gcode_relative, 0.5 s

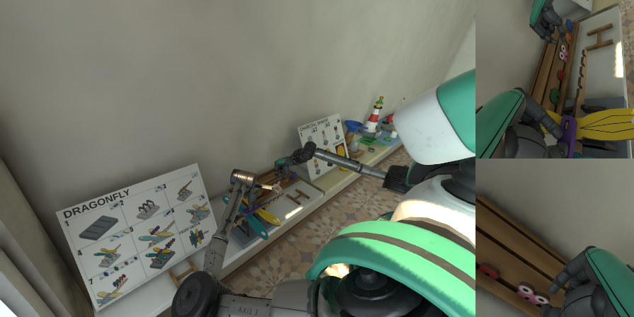R 568 -298 884, 1 0 -100, 100 -1 1, 5, tips 15 32 125, 16 61 125, 6 44 75, -10 40 66, -21 39 60. L 481 -25 925, 1 -1 -100, -56 83 -1, 0, tips 15 -36 125, 16 -57 125, 6 -44 74, -10 -40 66, -21 -39 60. Base. Camera 55 424 1498, 65 -56 -51, -63 -77 4

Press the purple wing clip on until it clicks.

T1 G91 G1 X0.0 Y0.0 Z0.0 A0.0 B0.0 C0.0 S5.8
T2 G91 G1 X0.8 Y0.3 Z25.0 A0.0 B0.0 C0.0 S7.3
T2 M100 (thumb) -0.6 4.9 -0.3
T2 M100 (index) -0.5 -6.1 0.6
